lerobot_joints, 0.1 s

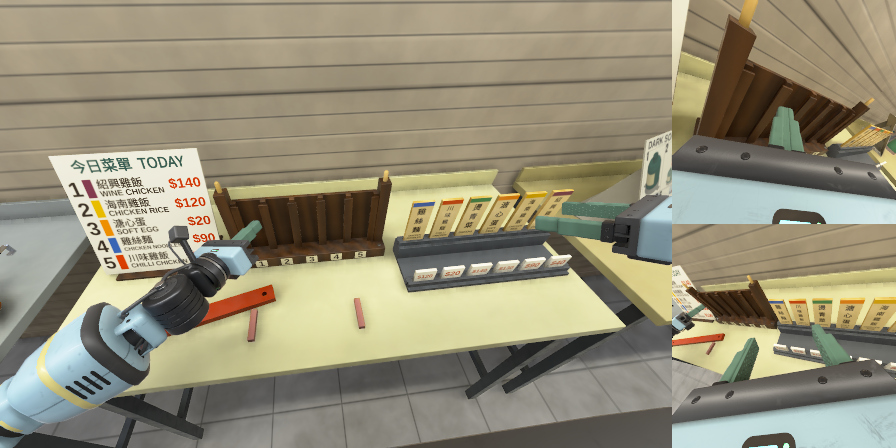R joints 15 51 39 134 -99 76 2, 425 -385 1098, 77 40 -50, 41 -91 -10, 75. L joints 57 43 -56 113 -17 -31 -92, 588 122 969, 89 -45 -10, -40 -85 34, 0. Torso joints 446. Base. Head -7 44. Camera 172 -9 1363, 71 -8 -69, -11 -99 0
{"right_j1.pos": 14.8, "right_j2.pos": 51.2, "right_j3.pos": 39.3, "right_j4.pos": 134.2, "right_j5.pos": -99.0, "right_j6.pos": 75.7, "right_j7.pos": 2.4, "right_grip.pos": 69, "left_j1.pos": 56.6, "left_j2.pos": 42.6, "left_j3.pos": -56.0, "left_j4.pos": 113.0, "left_j5.pos": -16.8, "left_j6.pos": -31.3, "left_j7.pos": -91.7, "left_grip.pos": 0, "t1.pos": 445.9, "forward.pos": 0.0, "left.pos": 0.0, "turn_left.pos": 0.0, "pan.pos": -6.5, "tilt.pos": 44.0}

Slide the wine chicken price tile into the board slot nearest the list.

{"right_j1.pos": 13.1, "right_j2.pos": 52.4, "right_j3.pos": 32.3, "right_j4.pos": 133.4, "right_j5.pos": -110.6, "right_j6.pos": 74.4, "right_j7.pos": 7.8, "right_grip.pos": 64, "left_j1.pos": 56.6, "left_j2.pos": 42.6, "left_j3.pos": -56.1, "left_j4.pos": 113.0, "left_j5.pos": -16.8, "left_j6.pos": -31.4, "left_j7.pos": -91.7, "left_grip.pos": 0, "t1.pos": 445.9, "forward.pos": 0.0, "left.pos": -0.2, "turn_left.pos": 0.0, "pan.pos": -6.5, "tilt.pos": 44.0}
